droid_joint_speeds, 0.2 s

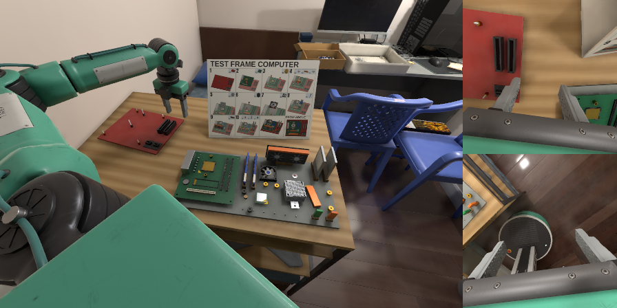R joints 112 56 -90 124 -70 98 -111, 441 -235 284, 0 0 -100, 0 -100 0, 110. L joints 107 89 -108 98 90 -89 27, 465 612 132, 0 0 -100, 30 -95 0, 62. Torso joints 606. Base. Head 40 47. Camera 115 52 577, 52 44 -73, 64 -77 0

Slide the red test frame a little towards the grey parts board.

[0.00, 0.00, 0.00, 0.00, 0.00, 0.00, 0.00, 0.00, -0.21, 0.25, -0.03, -0.30, -0.06, 0.26, -0.43, 0.44, 0.000, 0.000, 0.000, 0.00, 0.00, 0.00]
